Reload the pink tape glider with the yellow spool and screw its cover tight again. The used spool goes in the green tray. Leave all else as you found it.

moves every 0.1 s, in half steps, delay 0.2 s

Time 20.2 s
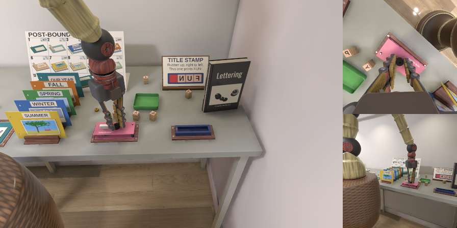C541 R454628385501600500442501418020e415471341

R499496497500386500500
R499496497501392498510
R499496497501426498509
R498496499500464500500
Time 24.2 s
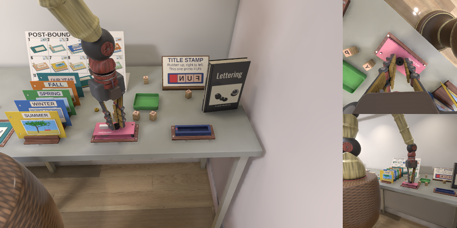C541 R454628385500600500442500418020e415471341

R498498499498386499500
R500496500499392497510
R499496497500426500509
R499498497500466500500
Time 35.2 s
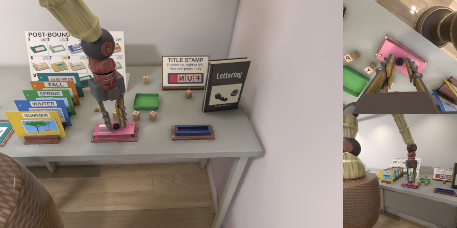C541 R454628385500600500421500439030e415471341

R498496499501412498500
R501496498501390498500
R499496497500386500500
R498496499498386499500
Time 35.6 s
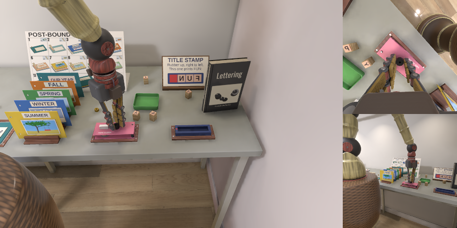C541 R454628385501600500451501413020e415471341

R498496499498392499500e505500507
R498492499500426500500
R499490497500466500500
R499492497500490500500
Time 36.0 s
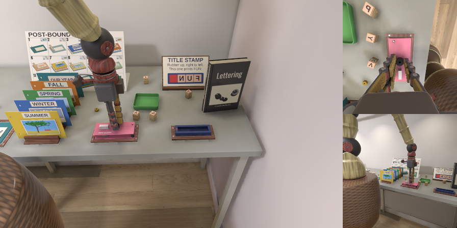C541 R454628385500600500518500402019e415471341

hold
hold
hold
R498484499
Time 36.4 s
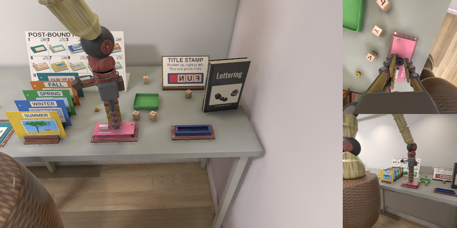C541 R454627385500600500533500406019e415470341

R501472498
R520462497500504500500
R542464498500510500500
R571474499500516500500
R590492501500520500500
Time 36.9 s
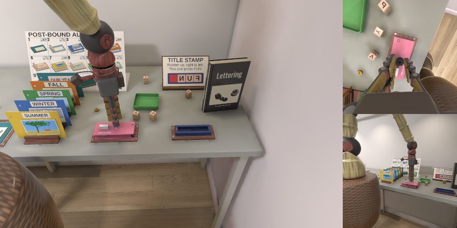C541 R455622385500600500533500405020e414468339

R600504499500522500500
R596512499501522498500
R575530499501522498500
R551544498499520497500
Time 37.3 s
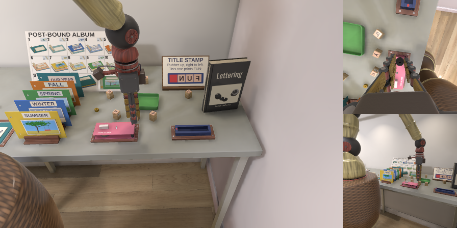C541 R475621385499600500518500402020e425472340

R524544497499514497500
R509530500502508496500
R498514499
R496502498
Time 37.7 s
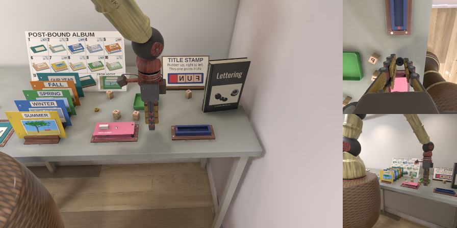C541 R485628385499600500506500400019e432478343

hold
hold
R498508499
R498518499
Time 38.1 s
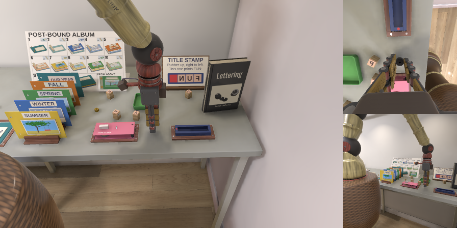C541 R485630385500600501505501400019e433479343

R496522498
R496520498498500499514
hold
hold
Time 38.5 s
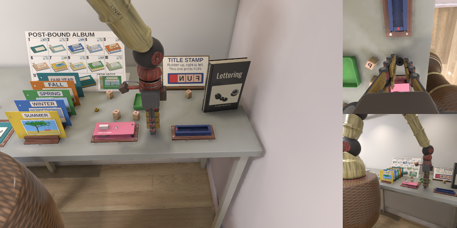C541 R485634385500600500505500400019e435482345

R497496501
hold
hold
hold
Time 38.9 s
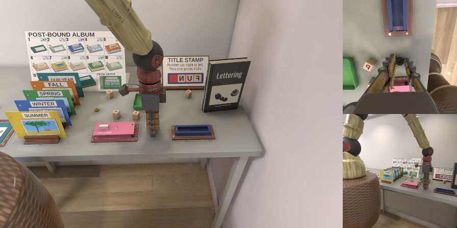C541 R485636385500600500505500400030e435482346

hold
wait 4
R496484498
R496468498
R496444498
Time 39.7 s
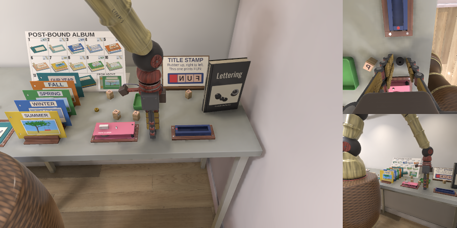C541 R485635385500600500505500400034e435482345

R490430497500500500496
R462434498
R431450497
R407474496
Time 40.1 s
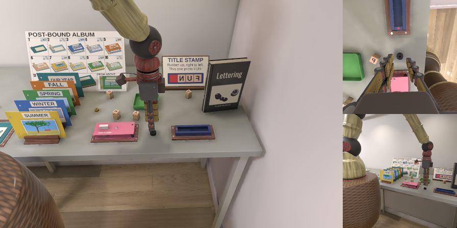C541 R484624385501600500505500400034e431477342

R399490498
R395502496
R397502497501500503500
R404500496
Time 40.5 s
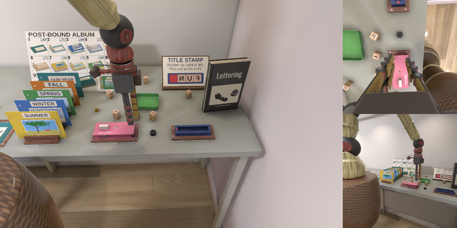C541 R463620385501600500505500400030e416468338

R418500497
R438500497
R461500497
R483498498
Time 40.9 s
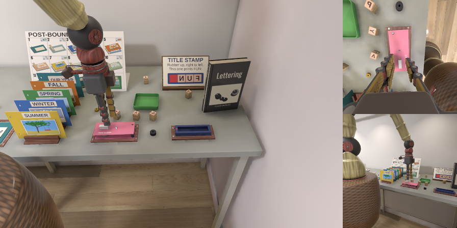C541 R446621384501600500505500400030e408466337

R495498497
hold
hold
hold
